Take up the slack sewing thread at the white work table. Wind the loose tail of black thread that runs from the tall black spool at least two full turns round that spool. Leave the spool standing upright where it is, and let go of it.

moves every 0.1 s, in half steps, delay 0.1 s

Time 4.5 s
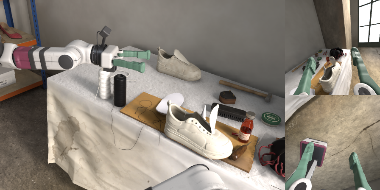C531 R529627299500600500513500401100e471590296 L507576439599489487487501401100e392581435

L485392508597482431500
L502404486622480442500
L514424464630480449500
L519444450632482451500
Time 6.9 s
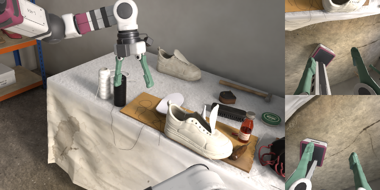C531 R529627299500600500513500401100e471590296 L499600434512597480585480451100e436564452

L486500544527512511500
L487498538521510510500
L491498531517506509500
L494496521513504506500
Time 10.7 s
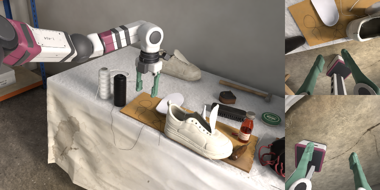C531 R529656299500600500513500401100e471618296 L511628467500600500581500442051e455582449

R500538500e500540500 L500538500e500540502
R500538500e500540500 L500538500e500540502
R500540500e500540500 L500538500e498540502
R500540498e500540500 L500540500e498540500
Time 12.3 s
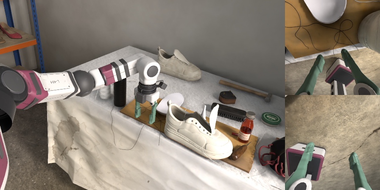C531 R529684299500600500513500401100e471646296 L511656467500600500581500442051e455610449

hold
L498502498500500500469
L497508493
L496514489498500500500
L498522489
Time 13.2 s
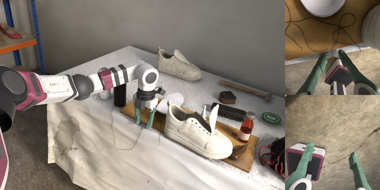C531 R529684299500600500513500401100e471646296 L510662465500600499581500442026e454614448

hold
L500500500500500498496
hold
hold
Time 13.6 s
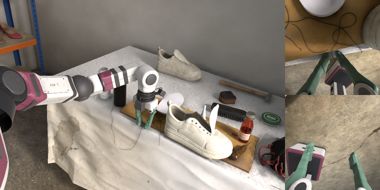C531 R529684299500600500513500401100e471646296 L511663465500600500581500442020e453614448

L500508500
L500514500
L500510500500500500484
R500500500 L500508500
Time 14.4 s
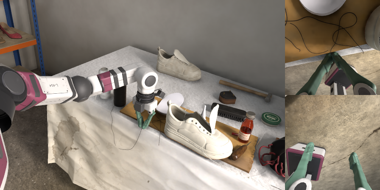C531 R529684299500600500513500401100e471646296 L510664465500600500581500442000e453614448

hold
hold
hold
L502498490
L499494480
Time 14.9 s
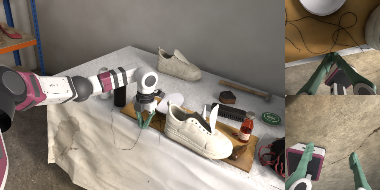C531 R529684299500600500513500401100e471646296 L510664465500600500581500442000e453615448

L497498461
L493504444
L488510441
L481512442498502502500
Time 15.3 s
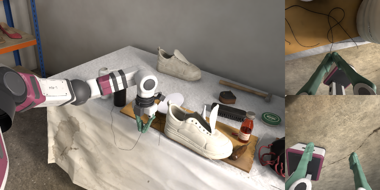C531 R529684299500600500513500401100e471646296 L510665455501600501581500442000e450620447

L473512445
L469510446498500500500
L464510447496498499500
L464510449
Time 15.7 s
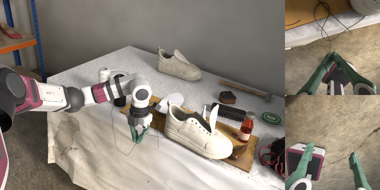C531 R529684299500600500513500401100e471646296 L503667443501600500581499441000e444626445

L462508451494500501500
L461508453493502503500
L468506460494502501500
L478504472
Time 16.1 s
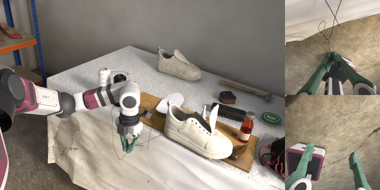C531 R529684299500600500513500401100e471646296 L495669433500600496581498441000e438631444

L488502486498500502500
L497502495498500502500
hold
hold
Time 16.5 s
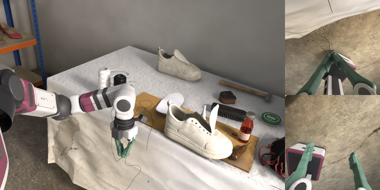C531 R529684299500600500513500401100e471646296 L493670430500600494581497441000e437631444

hold
hold
L487488514496498499540
L471476530494494499540
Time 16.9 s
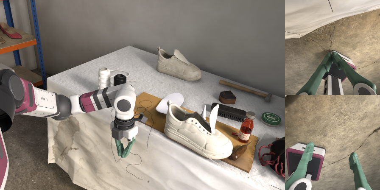C531 R529684299500600500513500401100e471646296 L493669430500600494581496441000e436630446

L456464545497494504540
L446450558501494508540
L447442564504492511540
L452438565504492513540
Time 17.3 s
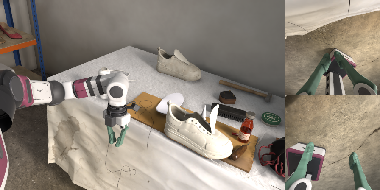C531 R529684299500600500513500401100e471646296 L482660441497600493584499445020e426615456

L461434564504492513540
L465430565504492511540
L471426564504492511532
L479424563503492509500
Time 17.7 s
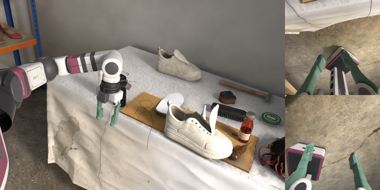C531 R529684299500600500513500401100e471646296 L474645456489599495587507451055e421597462

L489426567504492503500
L494430572504492499500
L503440578505490493500
L514450584508490487500
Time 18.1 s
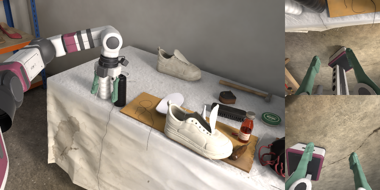C531 R529684299500600500513500401100e471646296 L472629471488599496590509457074e421585463

L525462590509490483500
L535474595512490480500
L543488594516490476500
L548498589520490477500
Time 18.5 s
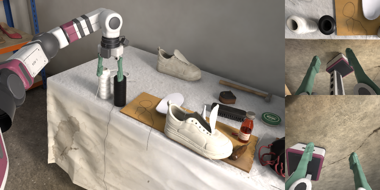C531 R529684299500600500513500401100e471646296 L478621491502600502594498465074e428584463

L539502568515492482500
L526504541510496490500
L513504520
hold
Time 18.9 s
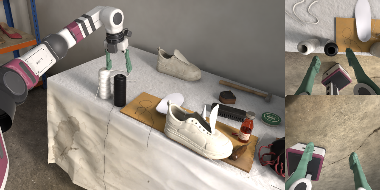C531 R529684299500600500513500401100e471646296 L484621503513599510595491469074e433584462

L504502501
hold
hold
hold
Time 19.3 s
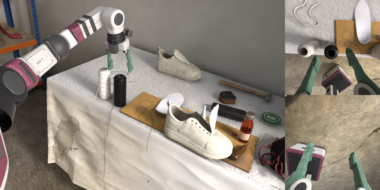C531 R529684299500600500513500401100e471646296 L485621504513599511595491469074e434584462

hold
hold
hold
hold
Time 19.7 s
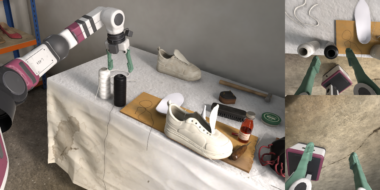C531 R529684299500600500513500401100e471646296 L485621504513599511595491469074e434584462

hold
L500512502495500503500
L498526502491500507500
L498536500490500509500
L500542500490500510500
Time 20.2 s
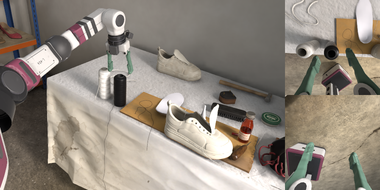C531 R529684299500600500513500401100e471646296 L485625504510599507595493469074e438586461

L498544498492498511500
L498542498494500509492
L498542500497500508500
L500540500499500506472
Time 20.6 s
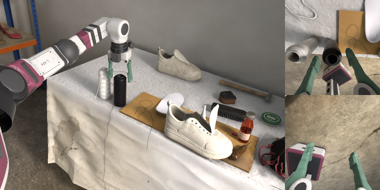C531 R529684299500600500513500401100e471646296 L484635504503600501595498470074e444588459

L500528500499500504500
L500512500
L500504500
hold
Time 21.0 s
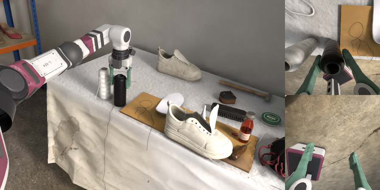C531 R529684299500600500513500401100e471646296 L484640504500600500595500470051e445589459

hold
L500500500500476500494
L500500500500450500500
L500500500500424500500
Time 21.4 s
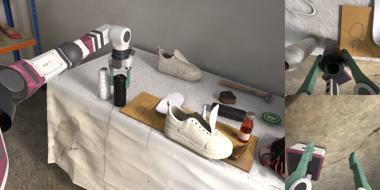C531 R529684299500600500513500401100e471646296 L484640504500600500598500482051e445589459

L500500500500404500500
L500500500500394502500
L498500500500392502500
L498500498500390500500
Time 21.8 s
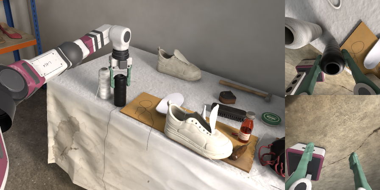C531 R529684299500600500513500401100e471646296 L484640504500600500585500552051e446588459

L498500500500392500500
L500500500498392500500
L500500498500392500500
L500500498500392500500
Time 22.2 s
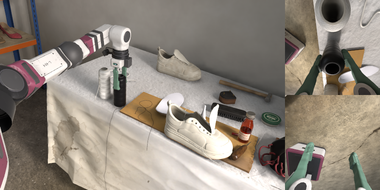C531 R529684299500600500513500401100e471646296 L484640504500600500519500598051e445589459

L498500500500392500500
L500500500498390500500
L500500500500392500500
L500500498500392500500
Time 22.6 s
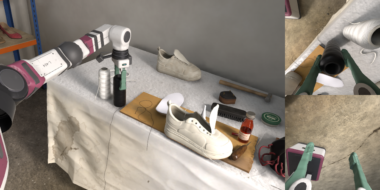C531 R529684299500600500513500401100e471646296 L484640504500600500440500580051e446588459

L500500500500392500500
L500500500500392500500
L502500500500392500500
L500500500500392500500
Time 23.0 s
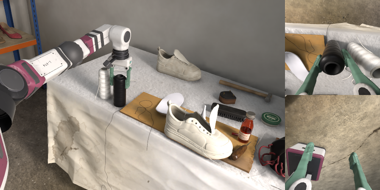C531 R529684299500600500513500401100e471646296 L484640504500600500401500511051e446588459

L500500500500392500500
L500500500502390500500
L500500500500390500500
L500500500500392500500
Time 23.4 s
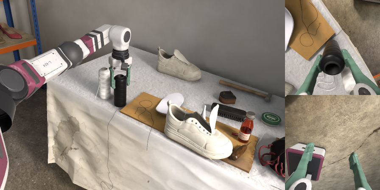C531 R529684299500600500513500401100e471646296 L484640504500600500425500434051e445589459

L500500500500392500500
L500500500500392500500
L500500500500392500500
L500500500500392502500
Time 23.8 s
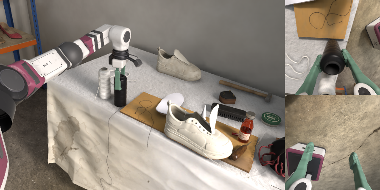C531 R529684299500600500513500401100e471646296 L484640504500600500498500400051e445589459

L500500500500396502515
L500500500500414500500
L498500500500438500500
L498500500500468500500
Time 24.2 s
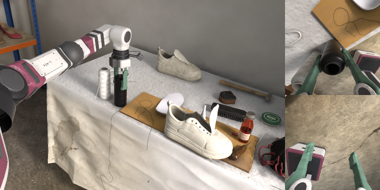C531 R529684299500600500513500401100e471646296 L484640504500600500563500423051e446588459

hold
hold
L500498500500500500500
hold
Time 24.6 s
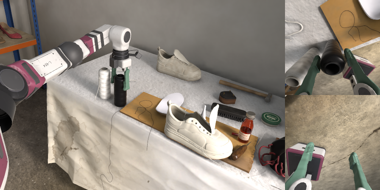C531 R529684299500600500513500401100e471646296 L484640504500600500570500429066e446588459

L500500500
hold
hold
hold
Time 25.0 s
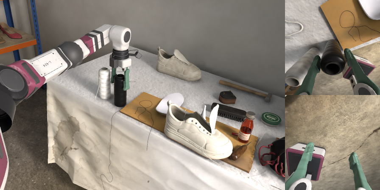C531 R529684299500600500513500401100e471646296 L484640504500600500570500429066e446588459

hold
L500500500500504500500
L500500500500524500500
L500500500500548500500
L500500498500574500500
L500498498500596500500
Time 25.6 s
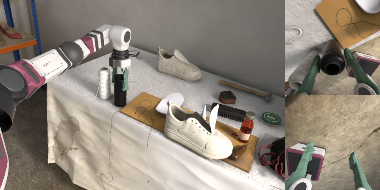C531 R529684299500600500513500401100e471646296 L484640504500600500549500413066e446589459

L500498500500606500500
L500500502500608500500
L500500500500608500500
L500500500500608498500
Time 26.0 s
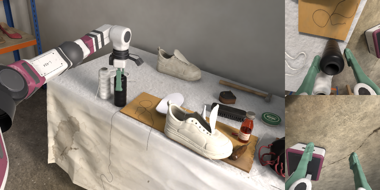C531 R529684299500600500513500401100e471646296 L484640504500600500472500404066e446588458

L498500500500608498500
L498498500500608500500
L500498500500610500500
L502500498500610500500
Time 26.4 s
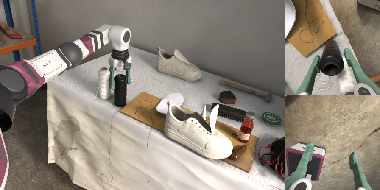C531 R529684299500600500513500401100e471646296 L484640504500600500410500456066e445589459

L500500500500608500500
L500500500500608500500
L500500500500608500500
L500500500500608500500
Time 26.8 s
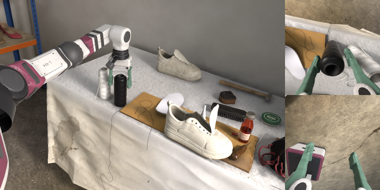C531 R529684299500600500513500401100e471646296 L484640504500600500407500537066e446589459

L500500500500608498500
L500500500500608498500
L500498500500608500500
L500498500500608500500
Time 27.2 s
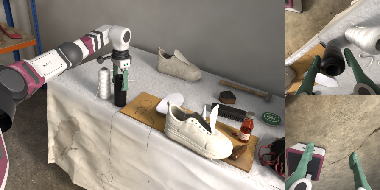C531 R529684299500600500513500401100e471646296 L484640504500600500464500593066e445589459

L500500500500608500500
L498500500500608500500
L500500500500608500500
L500500500500608500500
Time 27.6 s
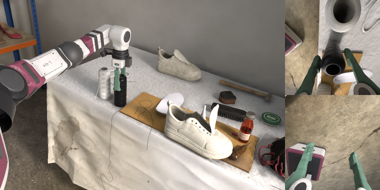C531 R529684299500600500513500401100e471646296 L484640504500600500544500590066e446588459

L500500498500608500500
L500500500500608500500
L500498500500610500500
L500498500500604500480
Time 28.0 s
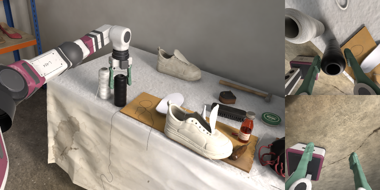C531 R529684299500600500513500401100e471646296 L484640504500600500596500528066e446588459

L498500500500584500500
L500500500500562500500
L500500500500534500500
hold
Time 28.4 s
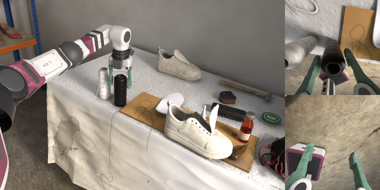C531 R529684299500600500513500401100e471646296 L484640504500600500596500471061e446588459

hold
hold
hold
L500500500500500500494
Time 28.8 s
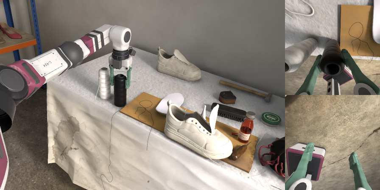C531 R529684299500600500513500401100e471646296 L484640504500600500595500469051e446588459

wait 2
L500500500500476500500
L500500500500450500500
L500500500500424500500
L500500500500402500500
